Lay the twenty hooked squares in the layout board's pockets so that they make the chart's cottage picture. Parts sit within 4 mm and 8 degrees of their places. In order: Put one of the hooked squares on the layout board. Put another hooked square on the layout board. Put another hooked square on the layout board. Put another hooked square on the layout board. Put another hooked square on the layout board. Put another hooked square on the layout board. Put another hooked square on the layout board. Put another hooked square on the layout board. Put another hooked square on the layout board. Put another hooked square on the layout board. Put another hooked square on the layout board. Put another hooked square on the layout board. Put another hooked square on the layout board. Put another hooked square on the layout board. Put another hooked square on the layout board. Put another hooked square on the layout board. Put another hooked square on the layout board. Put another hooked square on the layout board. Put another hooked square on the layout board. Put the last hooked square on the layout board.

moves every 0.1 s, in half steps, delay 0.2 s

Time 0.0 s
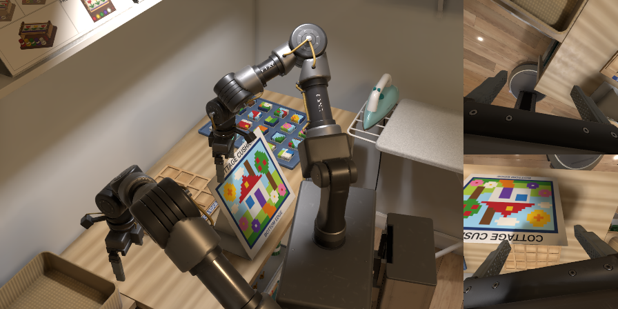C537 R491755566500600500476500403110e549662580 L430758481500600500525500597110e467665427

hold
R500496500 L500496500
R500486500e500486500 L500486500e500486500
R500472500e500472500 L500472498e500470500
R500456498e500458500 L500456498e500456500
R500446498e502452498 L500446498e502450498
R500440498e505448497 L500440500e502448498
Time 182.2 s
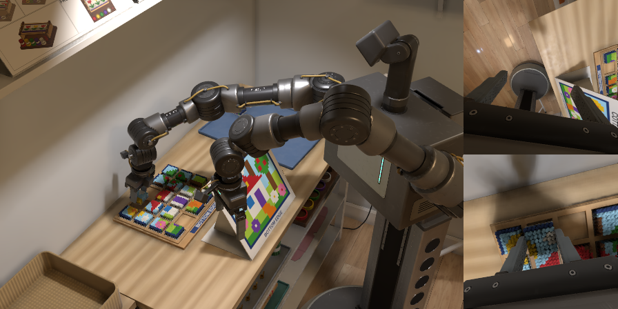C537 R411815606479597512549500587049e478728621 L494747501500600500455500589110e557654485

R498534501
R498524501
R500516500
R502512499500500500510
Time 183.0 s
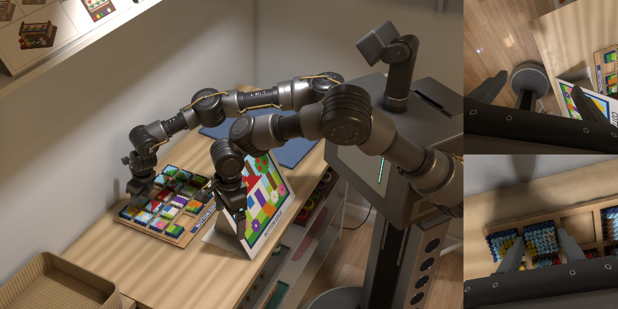C537 R411822606479597512549500587054e478733618 L494747501500600500455500589110e557654485

R500492500
R500482500
R500466500
R503456503
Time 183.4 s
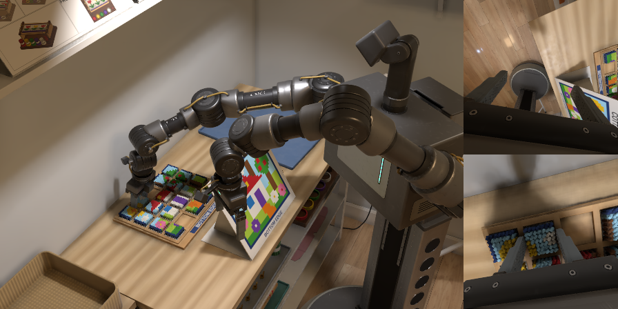C537 R411822606479597512549500587053e478733618 L494747501500600500455500589110e557654485

R517462515
R533472535501502502512
R549484561
R560486580503502503500
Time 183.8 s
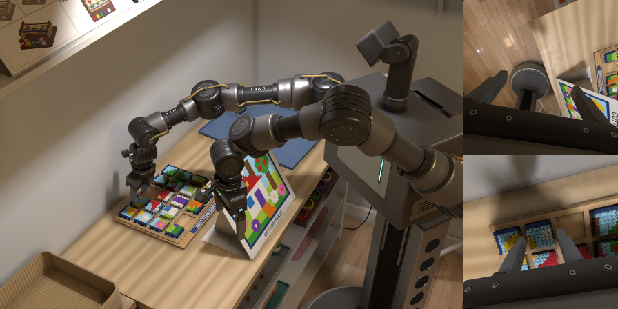C537 R412815608479597512549500587053e478728623 L494747501500600500455500589110e557654485

R568490599503504503500
R576492613
R579492619501504502500
R581494622503504503500
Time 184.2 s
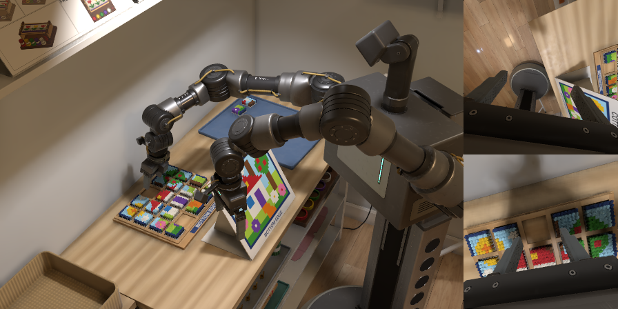C537 R424812624477596514551500586065e484726645 L494747501500600500455500589110e557654485

R578494622503504503500
R578496622503504503500
R577496623
R576498622503504503500
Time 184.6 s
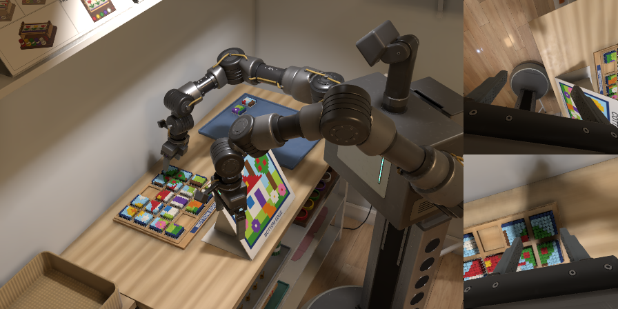C537 R439811647475595516553499585065e499723668 L494747501500600500455500589110e557654485

R577498623
R577498620503504503500
R577498623503504503500
R576500622503504503500e600474553
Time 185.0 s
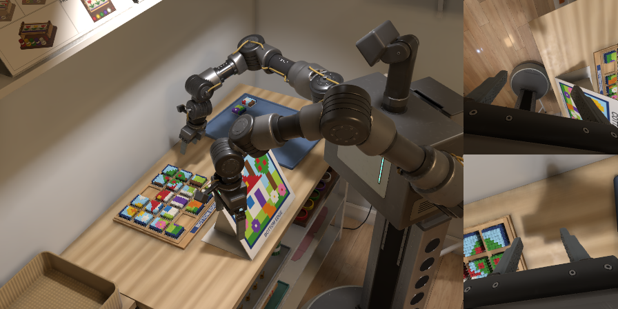C537 R454810671474595518554499584065e517720685 L494747501500600500455500589110e557654485

R574498623503504503500e598478544
R576500622503504503500
R577500623503504503500
R577502623501504504500
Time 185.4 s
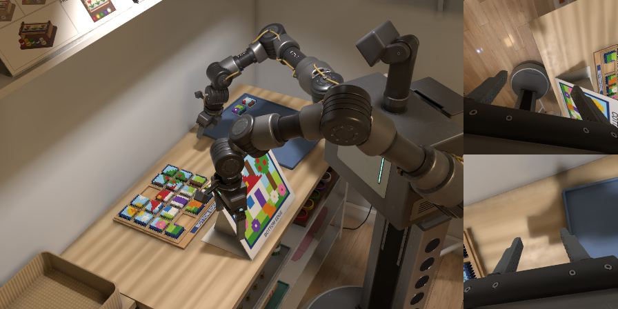C537 R468810695472594521557499582065e536715696 L494747501500600500455500589110e557654485

R574500623502504506500e576486518
R575502624e573490513
R574502623504504505500
R576504622
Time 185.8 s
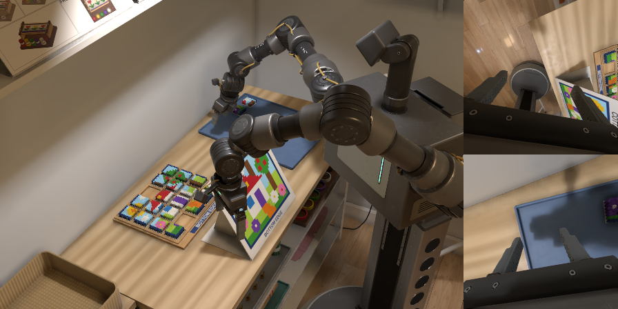C537 R483811719470593523559499581065e553710700 L494747501500600500455500589110e557654485

R574504623504504505500
R574506623e534514504
R572506617504504505500
R567508611
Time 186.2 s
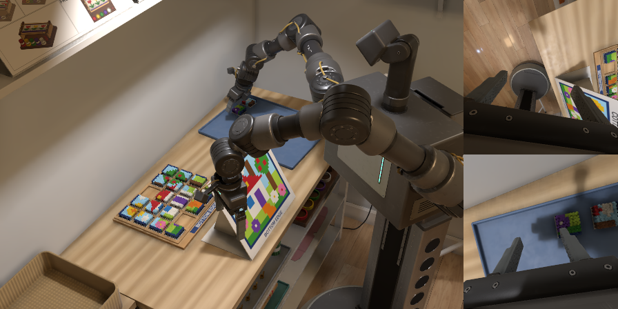C537 R497812743468591525561499580065e562709702 L494747501500600500455500589110e557654485

R557510595503504503500
R546512579503502503500
R533514556
R523514538
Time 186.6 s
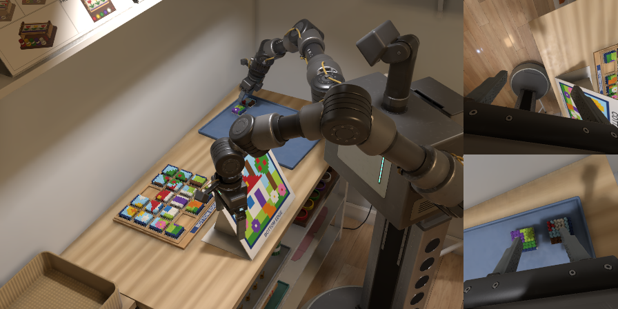C537 R509814763467590527562500578065e565714702 L494747501500600500455500589110e557654485

R512510518
hold
hold
hold
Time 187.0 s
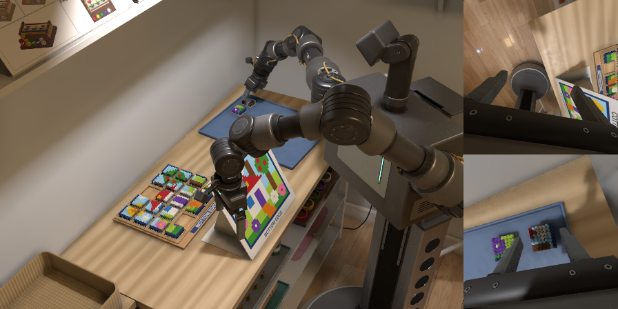C537 R514816770466590527562500578065e564720702 L494747501500600500455500589110e557654485

hold
R500514500500502500500
R500528500e502536496
R500534500
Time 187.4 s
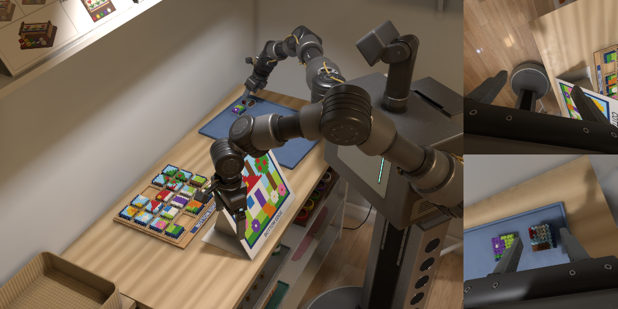C537 R514816770466590527562500578065e564720702 L494747501500600500455500589110e557654485

R502530499
R502520499500500500500
R500512497500500500460e500518497
R500506497500500500460
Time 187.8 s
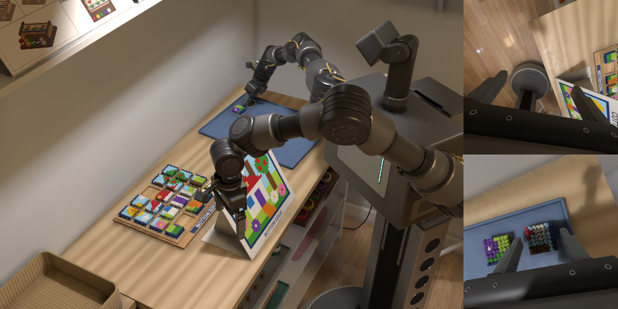C537 R514822770466590528563500578065e563727701 L494747501500600500455500589110e557654485

R500502500500500500460
R501500502
R500500500500500500460
R499500498500500500490
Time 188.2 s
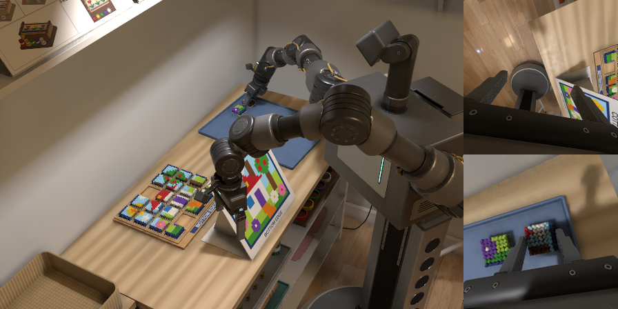C537 R514823770466590528563500578050e563729701 L494747501500600500455500589110e557654485

R500498500500500500490
R500492500500500500490
R500484500
R502470499e517480502
R500456497e521476506
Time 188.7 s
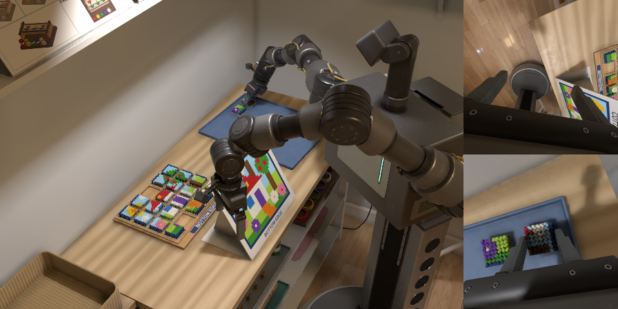C537 R513823770466590528563500578049e563729701 L494747501500600500455500589110e557654485

R490456482499494498500e521468504
R476468461499488496500e511460501
R461480436499480493500
R447484419499474493500
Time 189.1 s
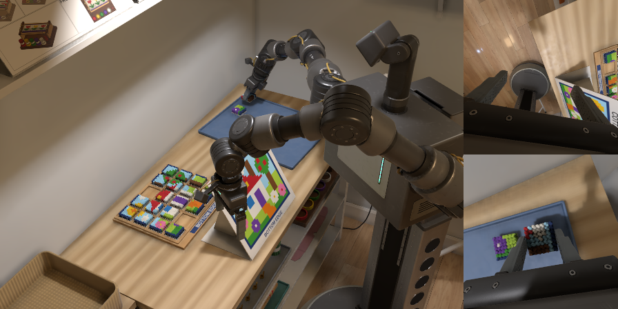C537 R512815768466590527561499579049e567724702 L494747501500600500455500589110e557654485

R436488400498466491500
R429490387497464490500
R424492378497460490500
R422494378495460491500
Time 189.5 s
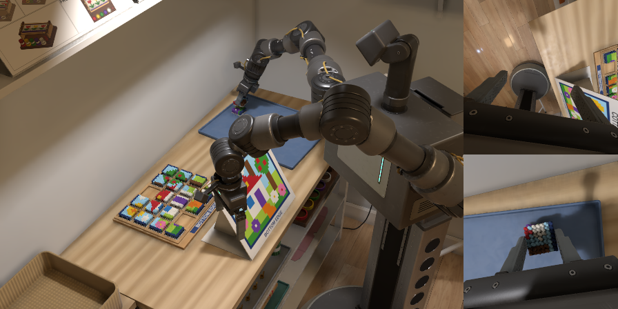C537 R502813752467592520546497589049e566716702 L494747501500600500455500589110e557654485

R424494378495460491500
R423496380497460493500
R424496378497458493500e450502492
R424498378496460495500
